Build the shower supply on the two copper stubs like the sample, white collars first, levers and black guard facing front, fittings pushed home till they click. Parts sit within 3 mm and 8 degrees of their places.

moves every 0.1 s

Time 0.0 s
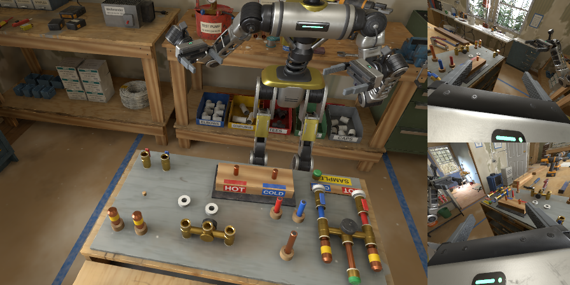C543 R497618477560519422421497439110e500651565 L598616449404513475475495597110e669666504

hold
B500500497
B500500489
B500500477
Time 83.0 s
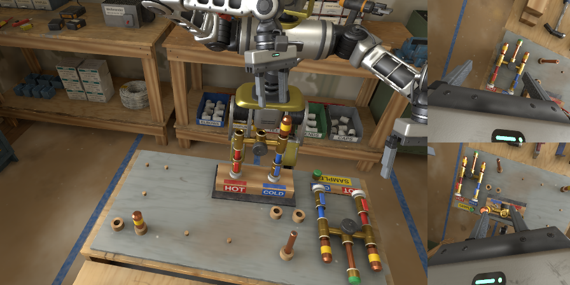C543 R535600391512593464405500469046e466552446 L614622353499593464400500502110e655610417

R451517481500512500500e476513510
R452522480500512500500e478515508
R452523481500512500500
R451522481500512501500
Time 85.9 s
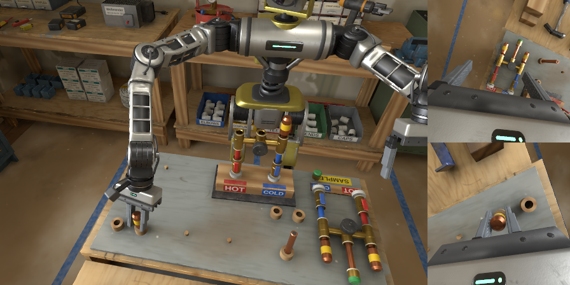C543 R450673352486593465407500537024e454594437 L614622353499593464400500502110e655610417

R500500500500500500490
R500500500500500500490
R500500500500500500490
R500496500
R500490500
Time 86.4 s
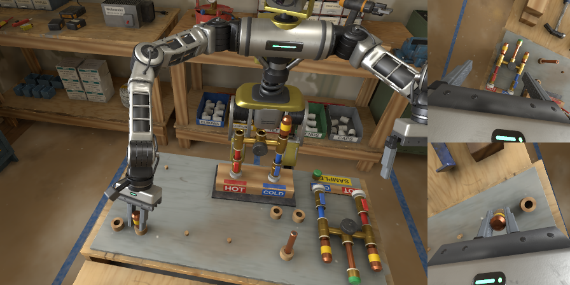C543 R450672352486593465407500537024e454594438 L614622353499593464400500502110e655610417

R500480500
R500470500
R503462502
R508456505500498500500
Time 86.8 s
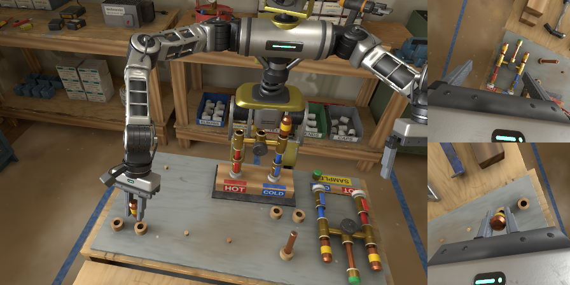C543 R451658352486593465407500536024e452588440 L614622353499593464400500502110e655610417

R515455509500497500500
R524458514501495500500
R532465519501493500500
R537472522500492500500
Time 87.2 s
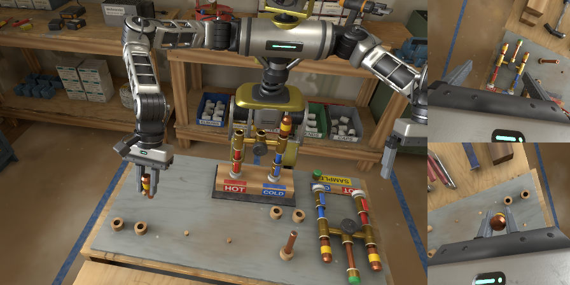C543 R462641359489593464404500528024e449579446 L614622353499593464400500502110e655610417

R540476524500491500500e495483514
R541476525501491499500e498483511
R541477525501491499500
R541477524500491500500
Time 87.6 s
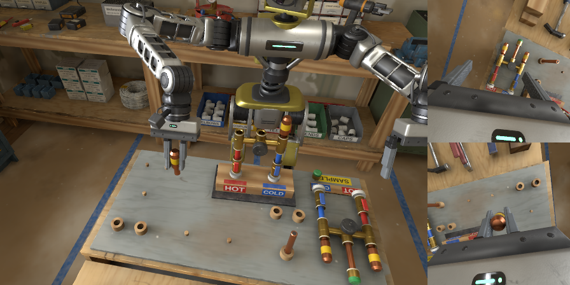C543 R478632369494593463401500517024e447572452 L614622353499593464400500502110e655610417

R541477524500491500500
R541477525501491500500
R541477525501491499500
R541476524500491499500e508484501
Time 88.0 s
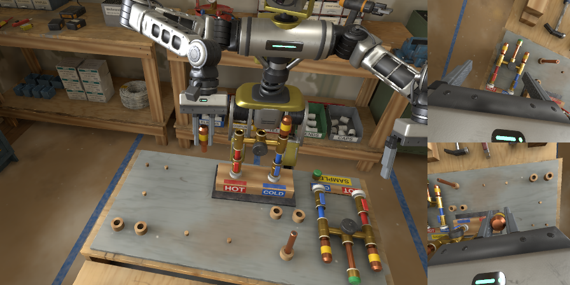C543 R498620381500593462400500501024e448567454 L614622353499593464400500502110e655610417

R540476524500491500500e510481501
R540476524501491500500
R539482524501492500500
R537490522500492500500
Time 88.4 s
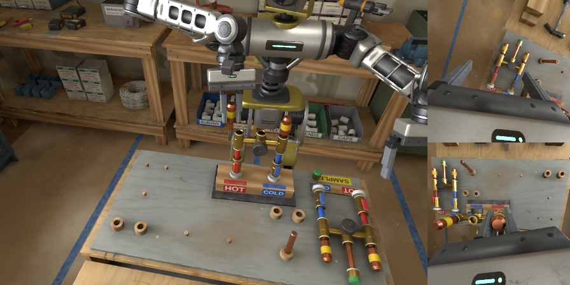C543 R515612391504593463401499489024e453559453 L614622353500593464400500502110e655610417

R527500516500494500500
R513509508
R503511502
hold
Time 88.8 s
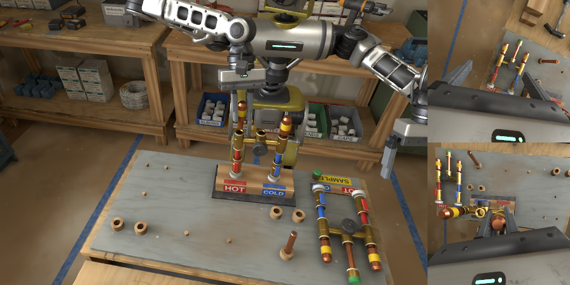C543 R521614395505593463401500485024e456558451 L614622353499593464400500502110e655610417

R499501500500500499500
hold
hold
R500504499
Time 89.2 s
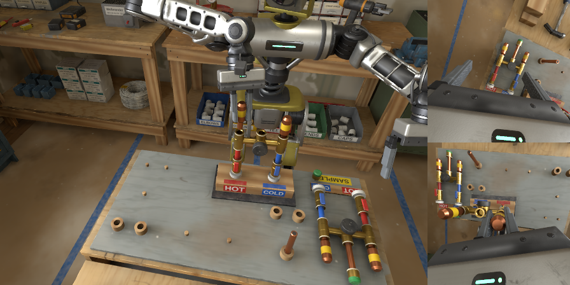C543 R521615395506593463401500485024e455558451 L614622353499593464400500502110e655610417

R500508500
R500514500
R500518500
R500518500e501503496
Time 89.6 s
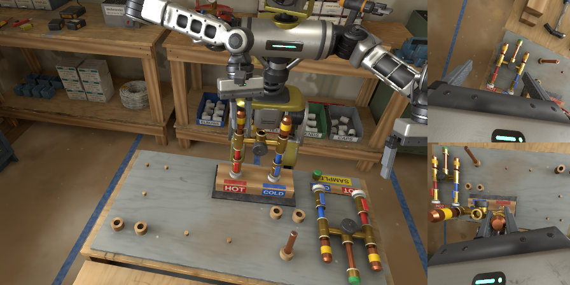C543 R521620395506593463401500485024e455560450 L614622353499593464400500502110e655610417

R500517499e502502497
R500515499
R500520498
R500521498
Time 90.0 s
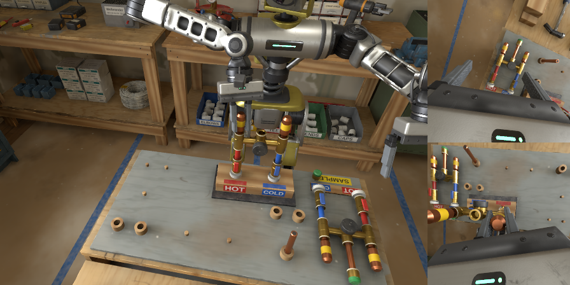C543 R521623395506592461401500485024e455561450 L614621354499593464400500502110e655610417

R500520498
hold
hold
R500512499
R500505500
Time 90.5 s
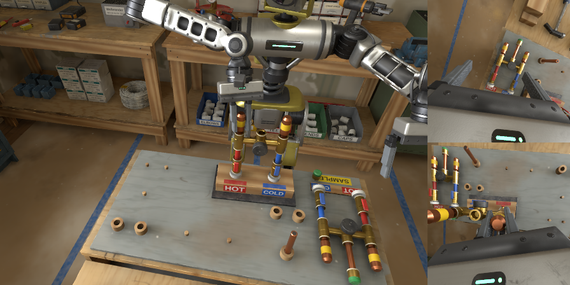C543 R521623395506592461401500485024e455561450 L614622353499593464400500502110e655610417

R500501500
R500499500
R500498500
hold
hold
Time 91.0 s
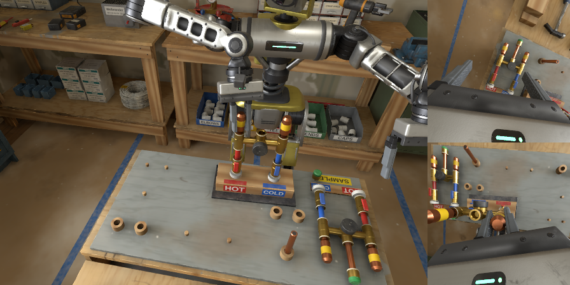C543 R521623395506592462401500484024e455561450 L614622353499593464400500502110e655610417

R500498500502500500511 L493503498500501500460e499497499
L484506496499503500460e499492498
L470510493498506500460e493491494
R500500501 L458514491498508500467e483498490
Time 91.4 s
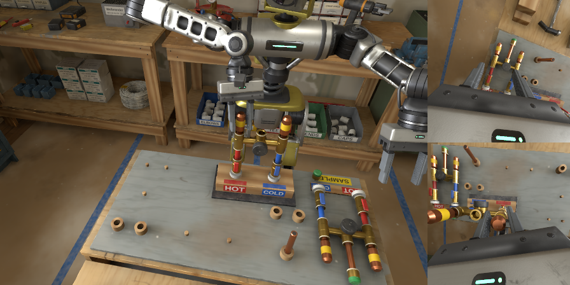C543 R521622395506593463401500484035e455560450 L604625351497593463400500508047e654608415

R500494502 L450516489498510501500e474504487
R499484503 L448517489498510501500e470506487
R499470506 L448517489497510500500
R496460509500501500500 L447517489497510501500
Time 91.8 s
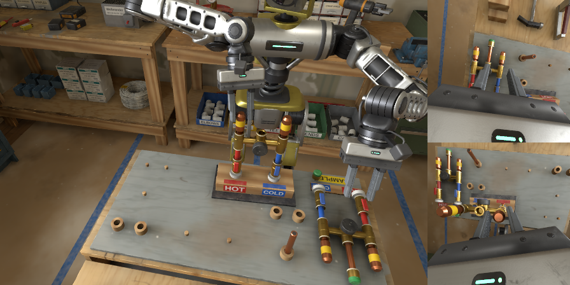C543 R520612396506593463401500485035e455558452 L581632346491591460403500523038e640609409

R484460511501505500500 L447517489497510501500
R469468513502509501500 L448518489497510501500
R456487512503514501500e481504527 L451523488497510501500
R448504510504517500500e478512527 L457530487498509501500
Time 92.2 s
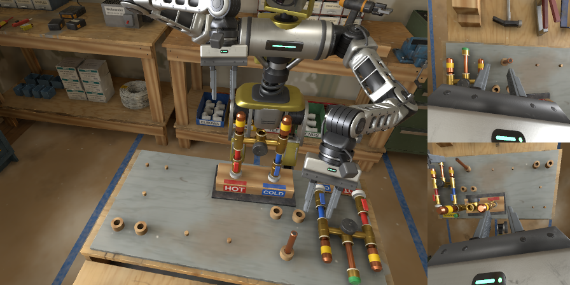C543 R505602402500594465400500501035e449557462 L559642341484590459407500537038e625611406

R447516509504517500500 L467540487499506501500
R450522508504516500500 L478546487499503501500
R460531504503513500500 L488547488
R472538500502509500500 L494544490
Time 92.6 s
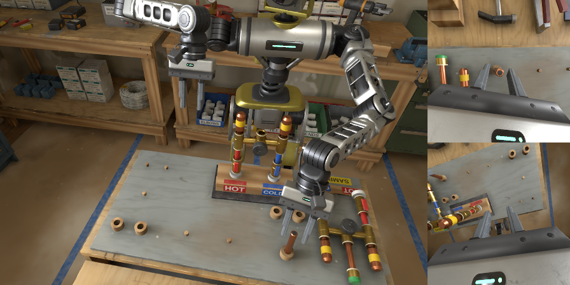C543 R486614404494595471403500522035e440567471 L550661335481589459409500541038e614617407

R485533498 L498534493
R495522498 L499520495
R500510499 L500509497
hold
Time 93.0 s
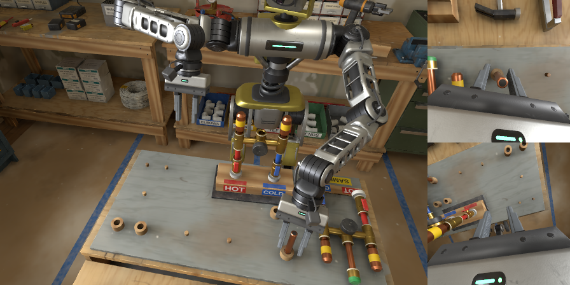C543 R483622404493596471403500524035e437572472 L550669334481589459409500541038e610620408

R500500500
hold
R500500500500501500500 L501500500500500500462
hold
L500500501
